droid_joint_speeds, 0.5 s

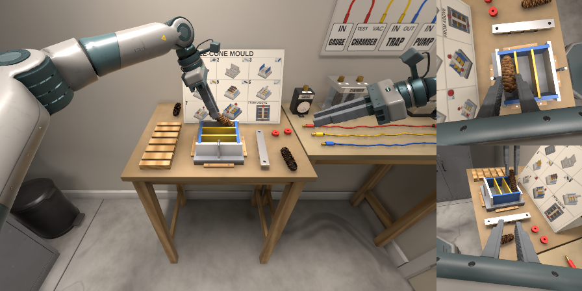R joints 82 74 -66 111 -59 58 -33, 590 -285 175, 34 74 -57, 91 -42 0, 24. L joints 102 19 -91 70 -67 79 -39, 715 11 124, 0 -37 -93, -100 0 0, 28. Torso joints 584. Base. Head 0 40. Camera 140 -2 458, 76 0 -65, 0 -100 0

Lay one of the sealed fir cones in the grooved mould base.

[0.00, 0.00, 0.00, 0.00, 0.00, 0.00, 0.00, 0.82, -0.06, 0.01, -0.02, 0.04, -0.04, -0.06, 0.01, 0.86, 0.000, 0.000, 0.000, 0.000, 0.00, 0.00]
